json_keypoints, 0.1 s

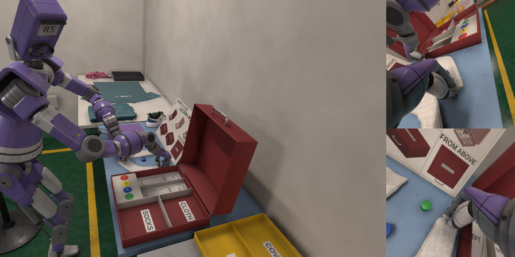R 603 -105 16, -6 1 -100, 100 5 -6, 2, tips 15 36 124, 24 53 126, 7 53 126, -10 40 66. L 400 2 15, 2 -2 -100, -61 79 -2, 1, tips 15 -38 124, 24 -54 125, 7 -54 125, -10 -40 66. Base. Camera 351 -1182 806, 32 84 -44, 95 -31 10
{"right": {"points": [610.6, -105.6, 135.3, 592.4, -105.5, 16.2, 614.5, -104.4, 14.9], "thumb": [15.2, 35.8, 124.4], "index": [23.8, 52.8, 126.2], "middle": [6.5, 53.0, 125.9], "ring": [-9.8, 40.4, 65.9]}, "left": {"points": [398.4, 3.9, 135.3, 394.0, 10.2, 15.1, 406.9, -6.6, 15.6], "thumb": [15.4, -37.6, 124.2], "index": [23.5, -53.7, 125.3], "middle": [6.5, -53.9, 124.9], "ring": [-10.5, -39.8, 66.1]}, "base": [0.0, 0.0, 0.000]}

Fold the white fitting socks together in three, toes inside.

{"right": {"points": [607.2, -105.7, 131.3, 589.1, -105.8, 12.2, 609.0, -104.8, 10.9], "thumb": [15.2, 40.8, 124.4], "index": [23.8, 46.8, 124.2], "middle": [6.5, 47.0, 124.8], "ring": [-9.8, 40.5, 65.9]}, "left": {"points": [399.3, 2.2, 133.3, 395.1, 8.1, 13.1, 407.2, -7.7, 13.6], "thumb": [15.4, -41.6, 124.2], "index": [23.5, -48.7, 125.3], "middle": [6.5, -49.9, 124.9], "ring": [-10.5, -39.8, 66.2]}, "base": [-0.2, 0.1, 0.000]}
